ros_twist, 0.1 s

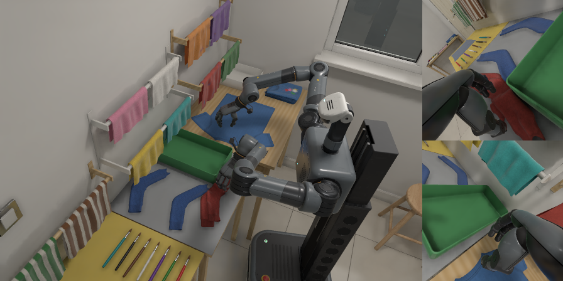R 469 -357 162, -1 0 -100, 100 9 -1, 40, tips 17 18 123, 26 75 125, 6 75 124, -15 76 121. L 438 -64 58, 1 0 -100, -60 -80 0, 61, tips 17 -7 124, 27 -84 125, 6 -86 125, -16 -86 121. Base. Camera 465 1039 1346, 4 -73 -68, -99 -12 7

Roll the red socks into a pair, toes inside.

right_twist: {linear: {x: 0.000, y: 0.000, z: 0.000}, angular: {x: 0.00, y: 0.00, z: 0.00}}
right_gripper: {position: 0.040}
right_thumb: {thumb_x: 0.000, thumb_y: 0.000, thumb_z: 0.000}
right_index: {index_x: 0.000, index_y: 0.000, index_z: 0.000}
right_middle: {middle_x: 0.000, middle_y: 0.000, middle_z: 0.000}
right_ring: {ring_x: 0.000, ring_y: 0.000, ring_z: 0.000}
left_twist: {linear: {x: -0.005, y: -0.003, z: -0.001}, angular: {x: 0.00, y: 0.00, z: 0.00}}
left_gripper: {position: 0.053}
left_thumb: {thumb_x: 0.000, thumb_y: -0.041, thumb_z: 0.000}
left_index: {index_x: -0.002, index_y: 0.022, index_z: 0.000}
left_middle: {middle_x: 0.000, middle_y: 0.000, middle_z: 0.000}
left_ring: {ring_x: 0.000, ring_y: 0.000, ring_z: 0.000}
cmd_vel: {linear: {x: 0.000, y: 0.000}, angular: {z: 0.00}}
